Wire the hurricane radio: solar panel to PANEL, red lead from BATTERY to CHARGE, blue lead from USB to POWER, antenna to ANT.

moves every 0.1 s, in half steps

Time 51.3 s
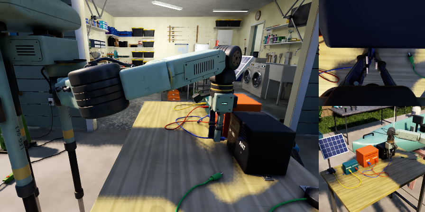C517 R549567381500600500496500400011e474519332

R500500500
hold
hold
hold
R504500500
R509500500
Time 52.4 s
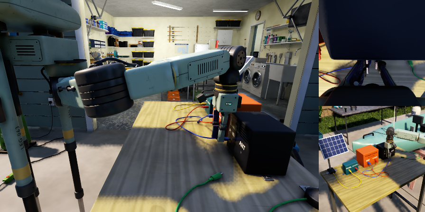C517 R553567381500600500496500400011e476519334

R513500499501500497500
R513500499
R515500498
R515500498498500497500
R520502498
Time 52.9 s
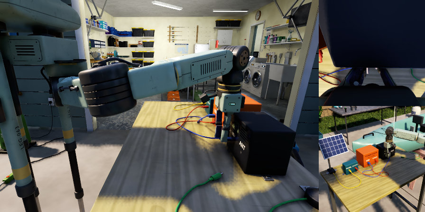C517 R555567381501600500496500400011e478519335

R517500497500500496500
R518502499
R518502499
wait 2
R508500498
R499500498
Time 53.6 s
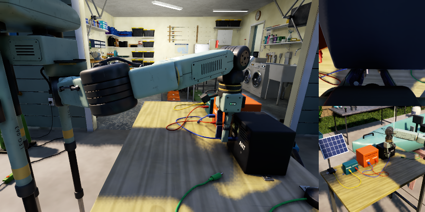C517 R555567381501600500497500400011e478519335

R497500499
hold
hold
R497498499500502500512
hold
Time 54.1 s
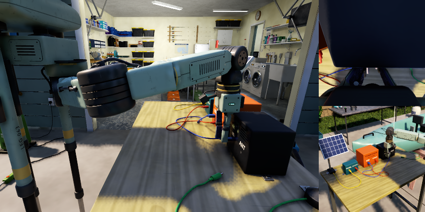C517 R555567381503600500496500400012e477519334

R499498498500500500500
R500500500
R500498500500500500521
R497482499
R492462490500498500500
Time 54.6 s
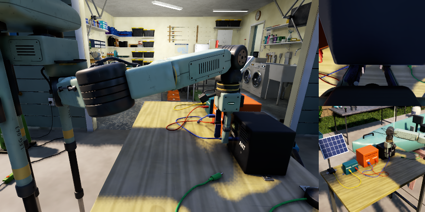C517 R555566380503600500496500400030e477519334

R476454465500492500500
R462456436501488502500
R453474416499486503500
R451490408499484503500
R450506406499484503500
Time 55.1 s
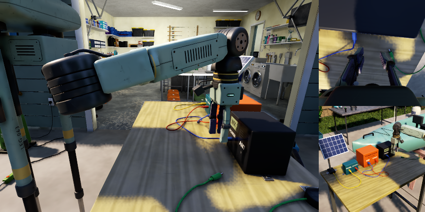C517 R546557365502600500506500400045e465516327

R453514407501486502500
R460524419501486502500
R469530435499488503500
R481532458499492503500
R491526480498496501500
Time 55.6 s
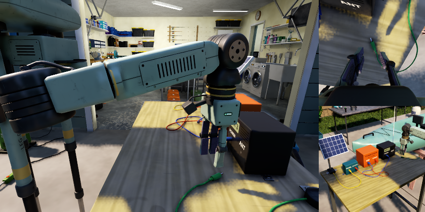C517 R537562346500600501517501401045e451521320

R496516493
hold
hold
hold
R504514503500500500491
R504528503
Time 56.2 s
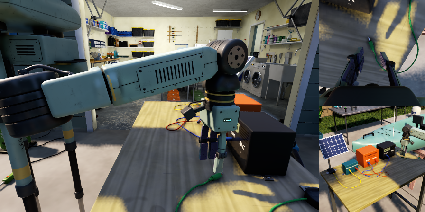C517 R536566345500600500518500402044e451523320

R504544503
R503546501
R501540502
R500526500
R500512500
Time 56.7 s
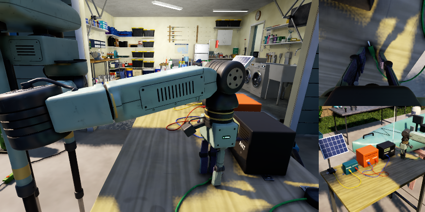C517 R537575345500600500518500402036e451527319

hold
hold
R500500500500498500464
hold
R500500500500500500500
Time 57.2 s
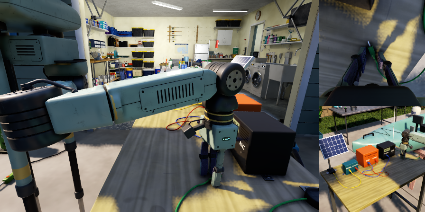C517 R537576345500600500519500402032e451528319

hold
hold
hold
hold
hold
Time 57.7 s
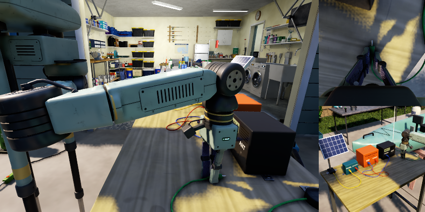C517 R537576345500600500518500402012e451528319

hold
hold
hold
hold
R500480504500504500500
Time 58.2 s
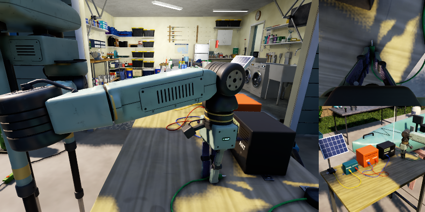C517 R537576345500600500518500402011e451528319

R504458511500510500500
R513442536500518500500
R524446560500524500500
R535470567500524500500
R542494559500520500500
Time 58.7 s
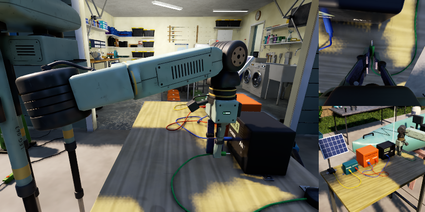C517 R542565357500600500501500400011e458521323

R539508538500512500500
R530508518500506500500
R516506505
hold
hold
hold
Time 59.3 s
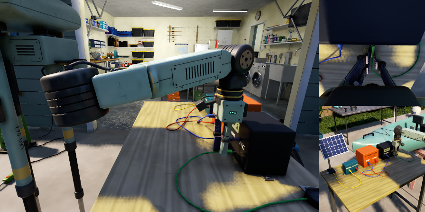C517 R548567361500600500496500400011e465521326

hold
hold
R504500500
R509500500
R512500498
R512498498
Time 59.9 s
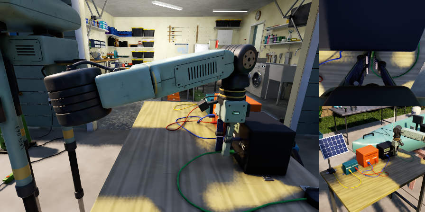C517 R549567361500600500496500400011e466521327

R512498500
R512500500499502498500
R512502500
R511500499501500497500
R513500499
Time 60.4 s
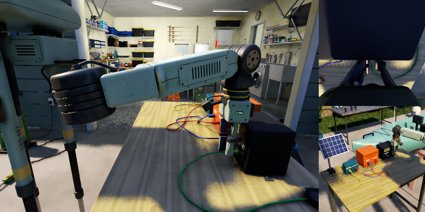C517 R552567361501600500496500400011e468521328

R515500498
R518500499
R518500499500500496500
R521502497
R524502498
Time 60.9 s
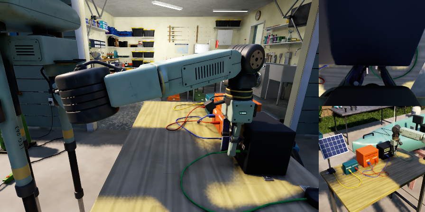C517 R554567361500600500497500400011e470521329

R527502499
hold
hold
R508500498
R499500498
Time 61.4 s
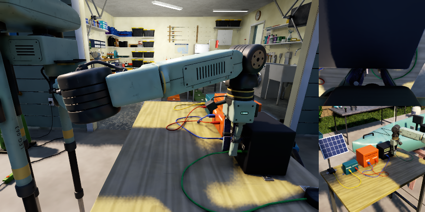C517 R554567361501600500497500400011e471521330

R497500499499502494500
hold
hold
R500498500500500500512
hold
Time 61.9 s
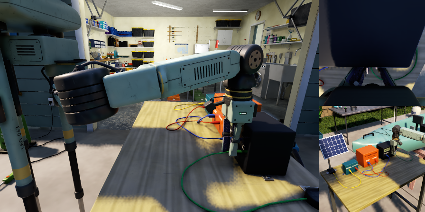C517 R554567361502600500496500400013e469521329

hold
hold
R498498501500500500538
R496482500
R491464500
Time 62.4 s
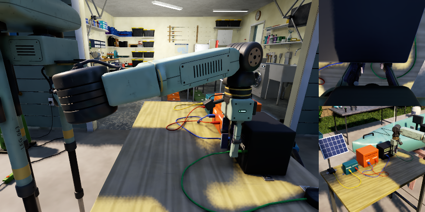C517 R553564361502600500496500400038e469520329

R475442500
R455434502501500502500
R440432503e453444489
R431442504499500503500e446444489
R431452504499500503500e448458488
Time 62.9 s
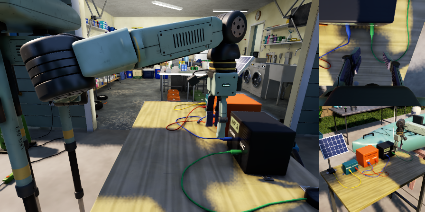C517 R540549361502600499496499400061e460509326

R437464503
R454478503502500503500
R469488501
R485494502
hold
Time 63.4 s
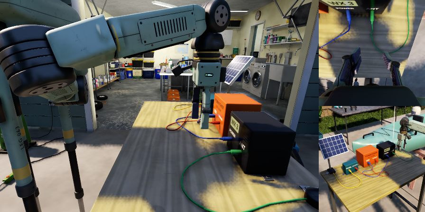C517 R531544362501600500496500400061e452506324

hold
hold
hold
hold
hold
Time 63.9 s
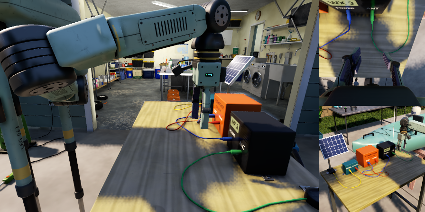C517 R531544362500600500496500400061e452506324

hold
hold
hold
hold
hold
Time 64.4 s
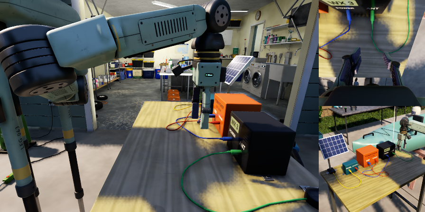C517 R531544362500600500496500400061e452506324

done
